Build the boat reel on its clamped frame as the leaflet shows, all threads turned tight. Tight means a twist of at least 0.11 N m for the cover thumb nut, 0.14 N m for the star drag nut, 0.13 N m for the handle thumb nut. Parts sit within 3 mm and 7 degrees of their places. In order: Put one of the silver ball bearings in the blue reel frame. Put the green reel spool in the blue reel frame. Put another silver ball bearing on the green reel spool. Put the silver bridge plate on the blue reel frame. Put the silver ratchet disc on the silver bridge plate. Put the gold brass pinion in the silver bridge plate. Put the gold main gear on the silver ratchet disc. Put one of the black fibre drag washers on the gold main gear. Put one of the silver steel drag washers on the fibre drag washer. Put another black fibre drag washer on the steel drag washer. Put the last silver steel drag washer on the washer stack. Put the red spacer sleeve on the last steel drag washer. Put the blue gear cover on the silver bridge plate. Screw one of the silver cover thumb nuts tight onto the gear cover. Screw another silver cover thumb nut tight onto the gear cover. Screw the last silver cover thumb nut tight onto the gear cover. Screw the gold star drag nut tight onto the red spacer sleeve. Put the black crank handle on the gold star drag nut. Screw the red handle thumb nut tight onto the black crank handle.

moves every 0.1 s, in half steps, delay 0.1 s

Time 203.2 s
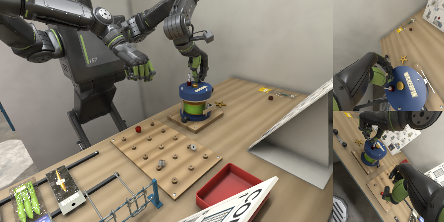C530 R474558404500600501592500460014t518527606i518567608m506543574r490540566l478539560e394488368 L527565424500600501429500430010t515465624i524440625m506440624r490460565l479461558e523492475

L501496502500604500500r500500497l501500498
L501496502500604500500t501486495r500500497l500500498
L501496502500602500500r500500497l500500498e527510594
L500496500500602500500
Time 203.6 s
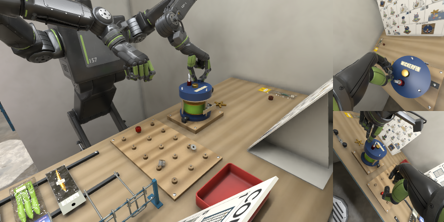C530 R474558404500600501592500460014t518527606i518567608m506543574r490540566l478539560e394488368 L527565425500600501400500499009t515465624i524441625m506441624r490460561l479461555e528490490

L500496500500604500500r500499497l500499498e530548606
L500496500498600501500
L501496502500596500500
L500498500500590500500r499499499l500499499
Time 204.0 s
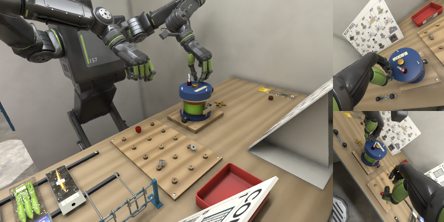C530 R474558404500600500592500460014t518527606i518567608m506543574r490540566l478539560e394488368 L527565425500600500428500569009t515465624i524441625m506441624r490459558l479460553e533498512

L500498500501582502500
L498498501501576502500
L497498500501574502500t500486495i498507497m500504499r500499499l500499499e509540516
L497498500501574502500e514554502
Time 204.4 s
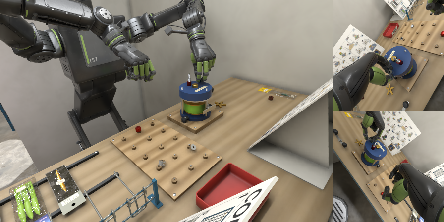C530 R474558404500600500592500460014t518527606i518567608m506543574r490540566l478539560e394488368 L527565425500600501483499598009t515464624i524440625m506441624r490459557l478459552e535506523

L497498500498568501500e513552488
L497498500498544501500
L496498501
hold
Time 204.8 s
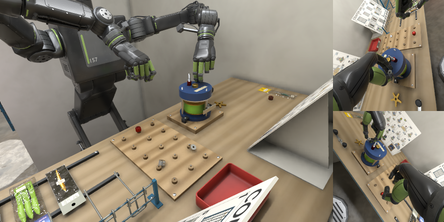C530 R474558404500600500592500460014t518527606i518567608m506543574r490540566l478539560e394488368 L527565425499600500528500596009t515464624i524440625m506441624r490458556l478458551e537515522

Lt500488496m500503499r500499499
Lt500490497i499505499
L496498501502494499500t500497499i500502500m500501500r499500500
L496498501502482499500t500501500i500499500m500499500r500501501
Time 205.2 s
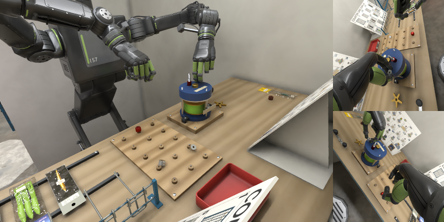C530 R474558404500600500592500460014t518527606i518567608m506543574r490540566l478539560e394488368 L527565425500600500529500596009t514465624i524440625m506441625r490457556l478458551e537516522

L497494500500456500500t500503500i500497500m500497500
L497488500499430498500t500503500i500496500m500497500
L497484500499420498500
L497486500499418498500t500502500i500500499r500501502l500501501
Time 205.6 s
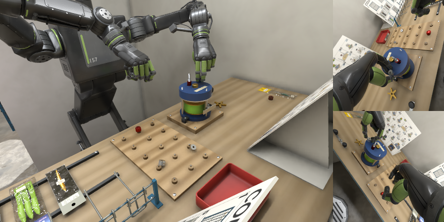C530 R474558404500600500592500460014t518527606i518567608m506543574r490540566l478539560e394488368 L527564425500600500491500600016t514468624i524437625m506438625r490458556l478458551e536513523

L497488500499416498500t501502500i500501500m500499500r500501504l501503503
L496492498500408500500i500500501m501498500l500501504
L496494498500402500500i500499500r500501506l500501503
L496496498499396498500i500499500l500500502
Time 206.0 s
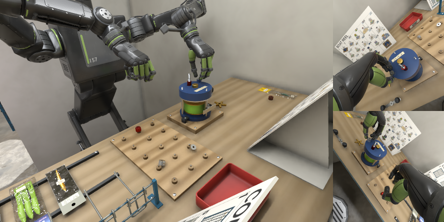C530 R474558404500600500592500460014t518527606i518567608m506543574r490540566l478539560e394488368 L527562425499600500432499573019t515470624i524436626m506436625r490459560l478460554e536508517

L496498498499392498500r500500504l500500503e487464393
L496498498500390500500r500500502
L494498499503390500500r500500502e472468394
L496502501503392500500l501500502e460456401
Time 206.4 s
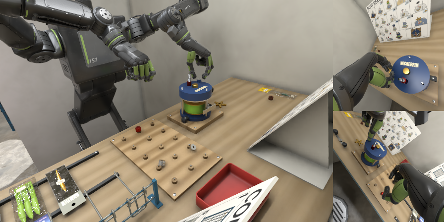C530 R474558404500600500592500460014t518527606i518567608m506543574r490540566l478539560e394488368 L527562424500600499400500502020t515470624i524436625m507436625r490460565l478460557e534502496

L497506502502392499500l501501502e454456412
L497510502502390499500e452468421
L497510502500392500500e458482432
L498506501500420500500e469488454
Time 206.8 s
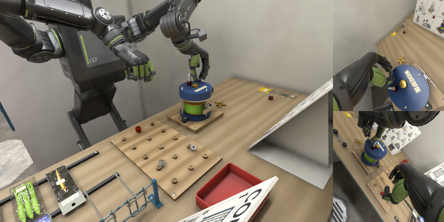C530 R474559404500600501592500460014t518527606i518567608m506543574r490540566l478539560e394488368 L527564424500600500431500428020t515470624i524436625m507436625r490460566l479461559e525494477

L498502501500464500500
hold
hold
Li500501500m500501500
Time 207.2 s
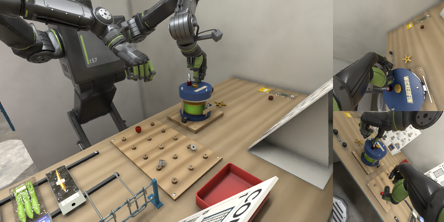C530 R474558404500600501592500460014t518527606i518567608m506543574r490540566l478539560e394488368 L527565424500600500452500412020t515470624i524436625m507436625r490460566l479461559e521492471

L500498500500506500500t500496500i500505500m500504500
L500498500500514500500i500505500
L500498500500524500500t500496500i500505500m500505500
L498498501500536500500t500496500i500503500m500504500
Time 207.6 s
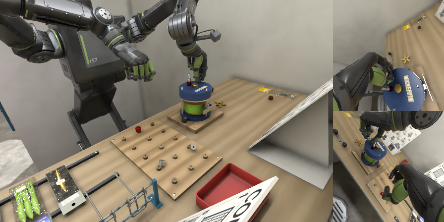C530 R474558404500600501592500460014t518527606i518567608m506543574r490540566l478539560e394488368 L527565424500600500446500416013t515467624i524440626m507439625r490460566l479461559e521492472

L498496501500564500500t500496499i499503499m500501499r500500499
L498496501500590500500t501490497i499505498m499503498r500500497l500500498e511482546
L498498501500600500500t501484494i498507497m499506497l501500497
L498496501500604500500r500500497
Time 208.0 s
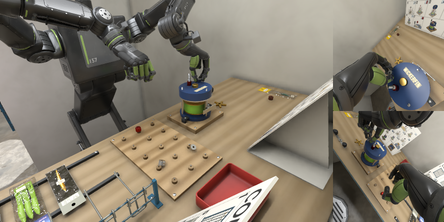C530 R474558404500600501592500460014t518527606i518567608m506543574r490540566l478539560e394488368 L527565424500600500410500456010t516466624i524441625m506440625r490460564l479461558e523489478

L498496501500604500500i499508497m500507497r500500497l501499497e527500584
L500496503500604500500r500500497
L500496503500602500500t500486495r500500497l500500498e538546606
L501496502500602500500i498507498r500500497l500500498
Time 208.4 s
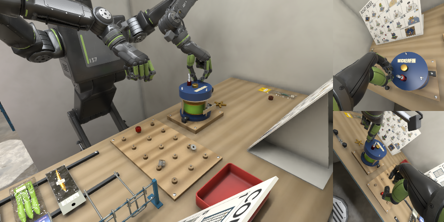C530 R474558404500600501592500460014t518527606i518567608m506543574r490540566l478539560e394488368 L527565425500600501405500532009t516465624i524442625m506441625r490460561l479460555e529490496

L501496502500598500500
L501496502500596500500t500485495r500499498l500499498
L501498502500588500500e503532559
L501498502500580500500
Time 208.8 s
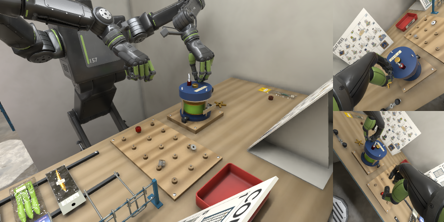C530 R474558404500600500592500460014t518527606i518567608m506543574r490540566l478539560e394488368 L527565425500600500452500588009t516465624i523442625m506441625r491460558l479460553e534501517

L500498500501574502500r499499499l500499499e506534523
L500498500501572502500e513552511
L500498500501574502500e515558497
L498498501501566502500t499485495r500499499e513554488
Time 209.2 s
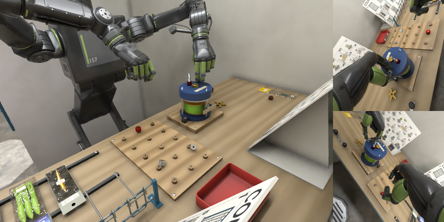C530 R474558404500600500592500460014t518527606i518567608m506543574r490540566l478539560e394488368 L527565425501600500506500600009t516465624i524442625m506441625r490459557l478458552e535509523

L498498501500538503500
hold
hold
L497498500503490500500t498487496m500506498r500499499
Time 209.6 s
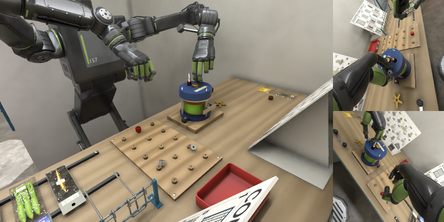C530 R474558404500600500592500460014t518527606i518567608m506543574r490540566l478539560e394488368 L527565425500600499530501595009t516465624i524442625m506441625r490458556l478458551e537516522

L497498500503478500500t499494498i500503499m500503499r500499500
L498494501501456502500t501500500i500499500m500499500r500501500
L500488500500432500500t501502500i500497500m500498500r500501500
L499486498499420498500t501504500i499496500m500497500
